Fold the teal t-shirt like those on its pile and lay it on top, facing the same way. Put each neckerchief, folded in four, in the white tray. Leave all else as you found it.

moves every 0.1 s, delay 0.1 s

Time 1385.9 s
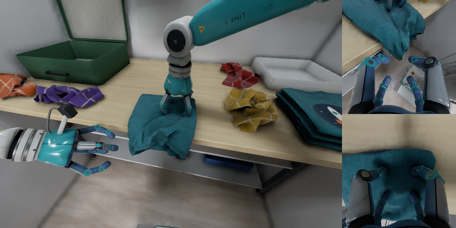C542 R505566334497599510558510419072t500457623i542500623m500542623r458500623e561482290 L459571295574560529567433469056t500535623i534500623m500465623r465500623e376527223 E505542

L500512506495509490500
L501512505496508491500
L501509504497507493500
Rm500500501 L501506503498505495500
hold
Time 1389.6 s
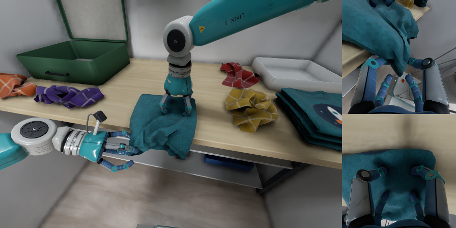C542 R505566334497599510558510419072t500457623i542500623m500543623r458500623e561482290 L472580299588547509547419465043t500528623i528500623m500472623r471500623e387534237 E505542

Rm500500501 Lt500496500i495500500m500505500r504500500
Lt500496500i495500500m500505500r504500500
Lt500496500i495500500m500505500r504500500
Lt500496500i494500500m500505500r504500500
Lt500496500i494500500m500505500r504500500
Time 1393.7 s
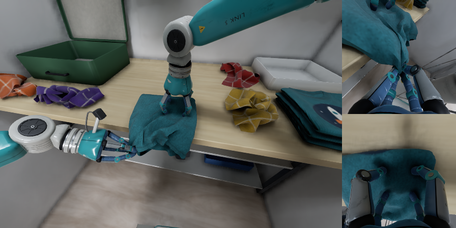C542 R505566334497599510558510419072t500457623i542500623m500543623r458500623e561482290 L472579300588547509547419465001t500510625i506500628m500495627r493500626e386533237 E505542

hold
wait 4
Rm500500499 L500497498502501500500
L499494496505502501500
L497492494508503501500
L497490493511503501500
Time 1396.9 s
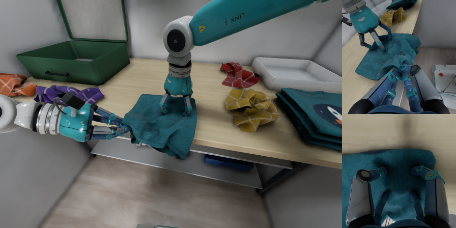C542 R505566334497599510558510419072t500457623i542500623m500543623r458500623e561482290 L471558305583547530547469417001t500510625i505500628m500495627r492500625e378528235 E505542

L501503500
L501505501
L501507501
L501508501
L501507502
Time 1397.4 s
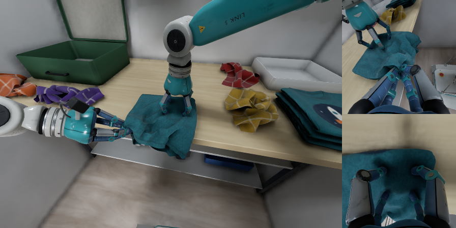C542 R505566334497599510558510419072t500457623i542500623m500543623r458500623e561482290 L472561305583547530547469417001t500510625i505500628m500495627r492500625e379529235 E505542

L501505502
L501504501
hold
L500500499
hold
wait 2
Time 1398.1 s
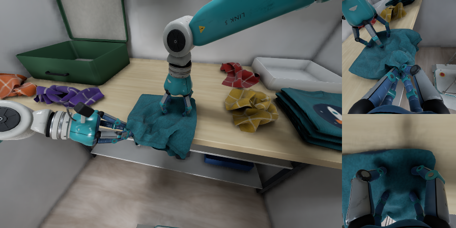C542 R505566334497599510558510419072t500457623i542500623m500543623r458500623e561482290 L472564306583547530547469417001t500510625i505500628m500495627r492500625e381530236 E505542

Lt500470476i455500460m500544461r538500463
Lt500483487i472500479m500528479r523500480
Rm500500499 Lt500501496i497500492m500503492r500500494
Lt500510498i513500496m500486496r488500498
Lt500511499i517500496m500482496r485500500
Lt500510500i517500496m500485498r486500502
Lt500503500i508500499m500493500r494500501
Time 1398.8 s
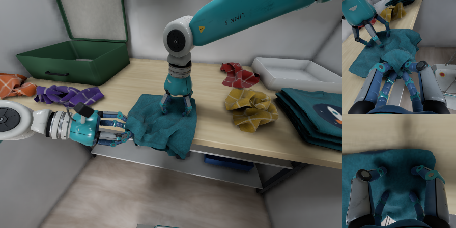C542 R505566334497599510558510419072t500457623i542500623m500543622r458500623e561482290 L472564306583547530547469417022t500519622i516500623m500484622r483500622e381530236 E505542

Rm500500501 Lt500500501i501500501r499500501
Lt500496499i495500500m500505499r506500498
Lt500489495i484500493m500517492r517500492
Lt500483491i476500487m500525486r525500486
Lt500489495i484500492m500516492r516500492
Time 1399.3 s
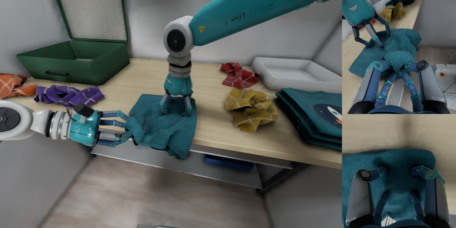C542 R505566334497599510558510419072t500457623i542500623m500543623r458500623e561482290 L472564306583547530547469417011t500514620i512500619m500489619r489500619e381530236 E505542

Lt500498500i496500499m500504499r504500499
Lt500500501i500500501m500498502r500500501
Lt500501502i502500502m500496503r498500502
Lt500502502i503500502m500496503r498500502
L499498499t500503502i504500502m500495503r497500502
L496498498t500509502i510500503m500489503r490500503
Rm500501500 L492497497t500518502i520500503m500479503r479500503
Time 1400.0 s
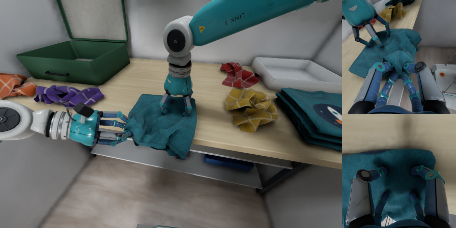C542 R505566334497599510558510419072t500457623i542500623m500543623r458500623e561482290 L472564306583547530547469417009t500513621i511500620m500490620r490500620e380530235 E505542

L488497496t500521501i523500502m500476502r476500502
L486496495t500503500i505500501m500494501r493500501
L487497494499498500500t500504500i506500500m500493500r493500500
L488499493498495499500t500510500i511500500m500489500r489500500
L491500493496492497500t500521500i521500500m500479500r479500500
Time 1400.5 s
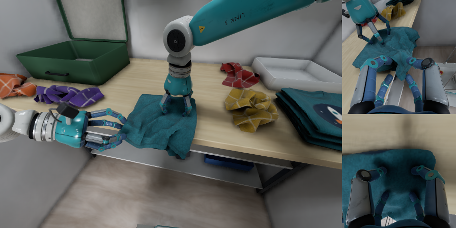C542 R505566334497599510558510419072t500457623i542500623m500543623r458500623e561482290 L466563304583547531548469418044t500529623i529500623m500471623r471500623e376527232 E505542

L492500494493489496500t500518500i520500500m500481500r481500500
L494502494492487496500i513500500m500487500
L495503494493487496500
L496503494493487496500
Rm500499500 L497504494493487496500
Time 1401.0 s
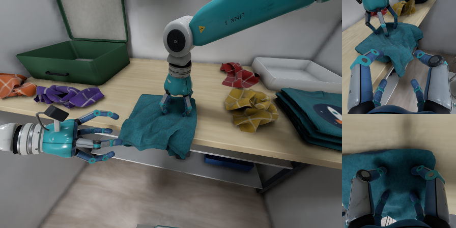C542 R505566334497599510558510419072t500457623i542500623m500543623r458500623e561482290 L462564301578546542561456434088t500551623i551500623m500449623r450500623e376528222 E505542

Rm500499500 L499504495493487496500t500501500r499500500
L501505495494487496500
L503506495495487496500
Rm500501500 L504507495495487496500
L504507495495487496500
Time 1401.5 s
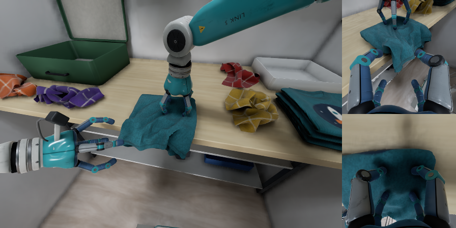C542 R505566334497599510558510419072t500457623i542500623m500542623r458500623e561482290 L461567299570546555571444457090t500552623i551500623m500449623r449500623e386534208 E505542

L504506496496489497500
L503504497497492498500
L503503498498495498500
L502501499499497499500
hold
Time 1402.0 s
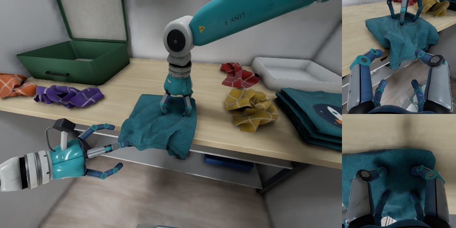C542 R505566334497599510558510419072t500457623i542500623m500543623r458500623e561482290 L463571297562546563574438474090t500552623i551500623m500449623r449500623e399538198 E505542

hold
L501500501
L503500504
Rm500500501 L506500507
Rm500500501 L508500508
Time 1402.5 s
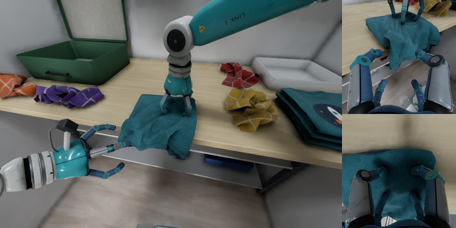C542 R505566334497599510558510419072t500457623i542500623m500543623r458500623e561482290 L463571298561547564574438475090t500552623i551500623m500449623r449500623e401539199 E505542

Rm500499500 L509500510
L509500511
L510500511
Rm500501500 L510499510
L509498509
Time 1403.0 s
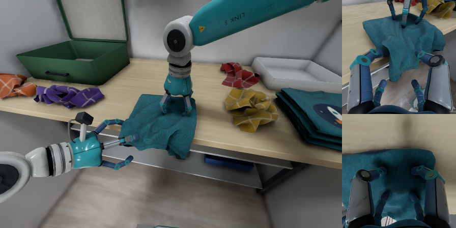C542 R505566334497599510558510419071t500457623i542500623m500542623r458500623e561482290 L468572304561547564574437475090t500552623i551500623m500449623r449500623e406542204 E505542

L508498508
L507499506
L505498505
hold
hold
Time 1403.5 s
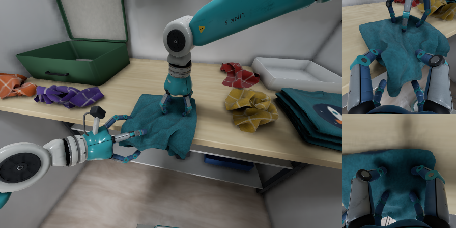C542 R505566334497599510558510419072t500457623i542500623m500543623r458500623e561482290 L472572308561547564574437475090t500552623i551500623m500449623r449500623e410544208 E505542

L500499499
hold
hold
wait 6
Rm500501499 L501499501500498500500
L501499501500495500500
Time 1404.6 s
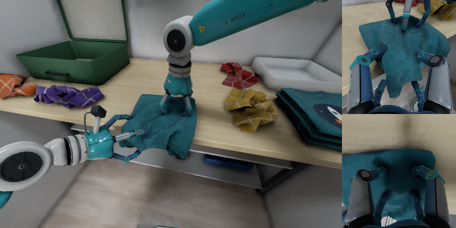C542 R505566334497599510558510419072t500457623i542500623m500543623r458500623e561482290 L472572308561547564574437475090t500552623i551500623m500449623r449500623e410544208 E505542

L502499501500493500500
L502498502500491500500
L502498503500492500500
Rm500500501 L502499501500494500500
hold
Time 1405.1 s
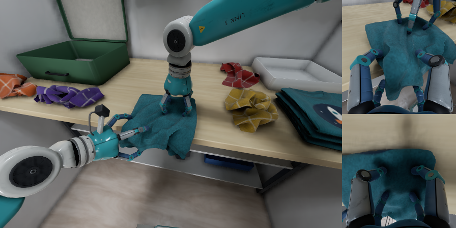C542 R505566334497599510558510419072t500457623i542500623m500543622r458500623e561482290 L473572310553547571576437485090t500552623i551500623m500449623r449500623e421545204 E505542

hold
hold
L500499500t500495500i495500500m500505500r505500500
hold
Lr505500500
Lt500498500i495500500m500505500r505500500
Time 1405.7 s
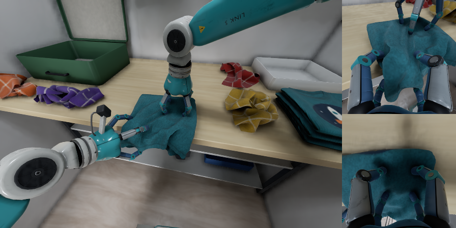C542 R505566334497599510558510419072t500457623i542500623m500543623r458500623e561482290 L473572310551547572577437486081t500547623i547500623m500453623r453500623e423545203 E505542

Li495500500m500505500r505500500
Lt500498500i495500500m500505500r505500500
Lt500496500i495500500m500505500r505500500
Lt500496500i495500500m500505500r505500500
Lt500495500i495500500m500505500r505500500
Lt500495500i495500500m500505500r505500500
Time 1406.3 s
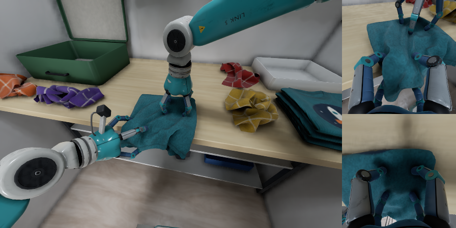C542 R505566334497599510558510419072t500457623i542500623m500543623r458500623e561482290 L473572310551547572577437486071t500544623i541500623m500459623r460500623e423545203 E505542

Lt500495500i495500500m500505500r505500500
Lt500495500i495500500m500505500r505500500
Lt500494500i494500500m500505500r505500500
Lt500494500i494500500m500505500r505500500
Lt500494500i494500500m500505500r505500500
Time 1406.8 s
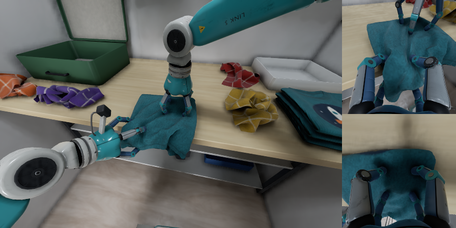C542 R505566334497599510558510419072t500457623i542500623m500543623r458500623e561482290 L473572310551547572577437486056t500536624i534500624m500466623r466500623e423545203 E505542

Lt500494500i494500500m500505500r505500500
Lt500494500i494500500m500505500r505500500
Lt500494500i493500500m500505500r505500500
Lt500493499i493500499m500505500r506500500
Lt500493499i493500499m500506500r506500500
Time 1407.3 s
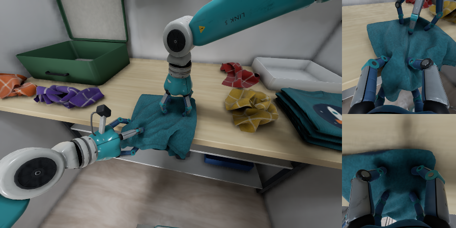C542 R505566334497599510558510419072t500457623i542500623m500543623r458500623e561482290 L473572310551547572577437486041t500528624i528500624m500473623r473500623e423545203 E505542

Lt500493499i493500499m500506500r506500500
Rr500500499 Lt500494499i493500499m500506499r506500499
Lt500493499i493500499m500506499r506500499
Rr499500500 Lt500493499i493500499m500505500r506500500
L500500499t500498499i492500499m500504500r505500500
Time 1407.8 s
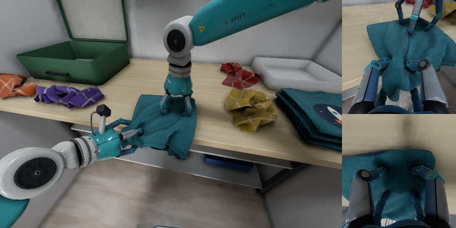C542 R505566334497599510558510419072t500457623i542500623m500543623r458500623e561482290 L473571310551546572577437486028t500523624i523500624m500481623r481500623e423545203 E505542

Li492500499m500505500r506500500
Rr501500500 Li497500499m500505500r507500500
Li497500498m500505500r507500499
Lm500506500r507500499
Lm500507499r508500498
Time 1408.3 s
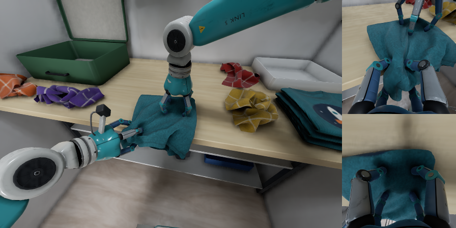C542 R505566334497599510558510419072t500457623i542500623m500543623r457500623e561482290 L473571310551546572577437486023t500523624i522500625m500487624r487500624e423545202 E505542

Lm500507499r508500499
Lm500508499r508500499
Lm500509498r504500498
Lt500493497i489500495m500512493r513500493
Lt500482491i473500485m500527480r528500480
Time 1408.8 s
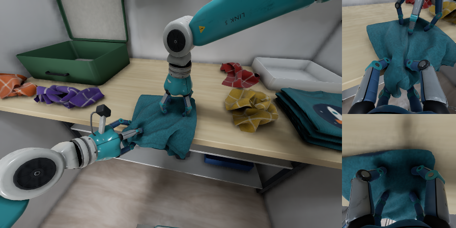C542 R505566334497599510558510419072t500457623i542500623m500543623r457500623e561482290 L473571310551546572577437486020t500523624i522500624m500489626r490500626e423545202 E505542

Lt500473484i462500473m500537466r539500466
Lt500474483i462500471m500539462r540500462
L500502499t500478486i466500474
Lm500538463
Lr539500463
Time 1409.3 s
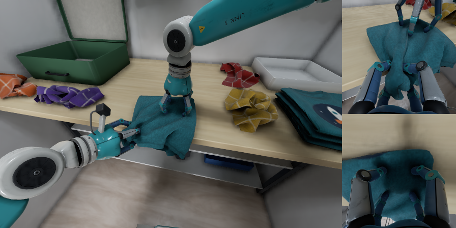C542 R505566334497599510558510419072t500457623i542500623m500543623r457500623e561482291 L474571310551546573577437486008t500514620i514500621m500491624r492500624e423545203 E505542

L501503499t500480487m500538464
hold
hold
L501503499
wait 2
L501503499
L502502499
hold
L501501499
L501501499
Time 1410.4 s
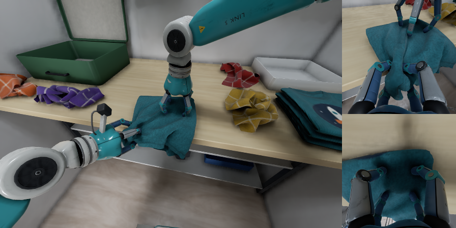C542 R505566334497599510558510419072t500457623i542500623m500543623r457500623e561482290 L474571310551546573577437486008t500513620i514500621m500491624r492500624e424545202 E505542

L501500499
L502500499
L502500499
L501499499
L501499499
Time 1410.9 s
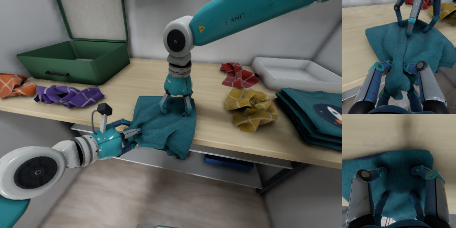C542 R505566334497599510558510419072t500457623i542500623m500543623r457500623e561482290 L474570310551546572577437486008t500513620i513500621m500491624r492500624e425545202 E505542

L501499499
L501499499
L501498499
hold
L501498500
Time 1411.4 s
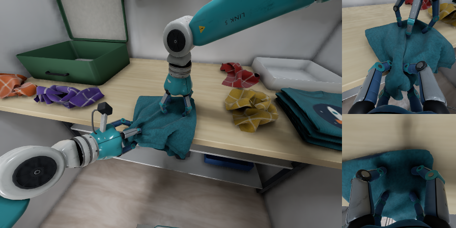C542 R505566334497599510558510419072t500457623i542500623m500543623r457500623e561482290 L475570309551547572577437486008t500513620i513500621m500491624r492500624e425545202 E505542

L501498500
L501497500
hold
L500497499
L501497499
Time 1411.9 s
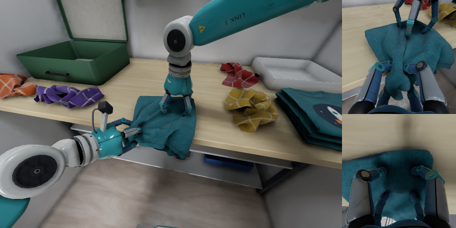C542 R505566334497599510558510419072t500457623i542500623m500543623r457500623e561482290 L475569309551547572577437486008t500513620i512500621m500491624r492500624e426545202 E505542

hold
L501498500
L500498500
hold
hold
hold
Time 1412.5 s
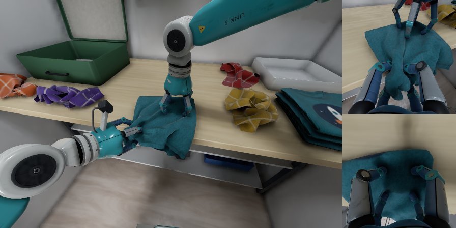C542 R505566334497599510558510419072t500457623i542500623m500543623r457500623e561482290 L475569309551547572577437486008t500513620i512500621m500491624r492500624e426545202 E505542

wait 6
R500491499
R500483498
R501476497
R501471496501500500500t500496500i505500500m500504500r496500500
R501474492506499499500t500487500i513500500m500512500r487500500
R502479487511498498500t500487500i514500500m500513500r486500500
